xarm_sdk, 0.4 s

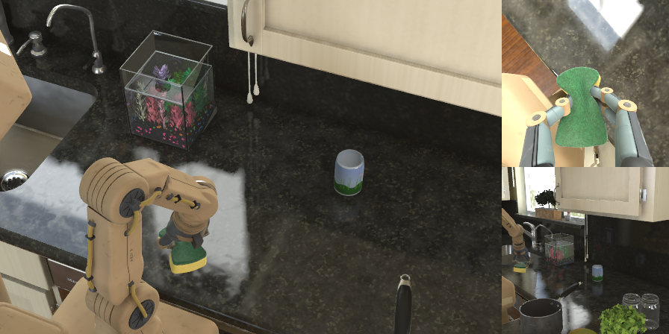R 290 26 1031, 26 34 -91, 79 -61 0, 15, tips 0 -18 120, 10 11 122, -10 12 122. Camera -557 -510 2223, 64 29 -71, 40 -91 -2
arm.set_servo_cartesian([289.5, 25.8, 1030.5, -179.8, -25.1, 52.3])
arm.set_gripper_position(118)
arm.move_thumb(0.0, -17.5, 120.0)
arm.move_index(9.7, 10.9, 122.1)
arm.move_middle(-9.7, 12.2, 122.3)

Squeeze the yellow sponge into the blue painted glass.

arm.set_servo_cartesian([308.8, 1.7, 1050.1, -185.7, -19.0, 60.6])
arm.set_gripper_position(0)
arm.move_thumb(0.0, 5.4, 109.0)
arm.move_index(9.7, -7.9, 113.1)
arm.move_middle(-9.7, -7.1, 113.0)
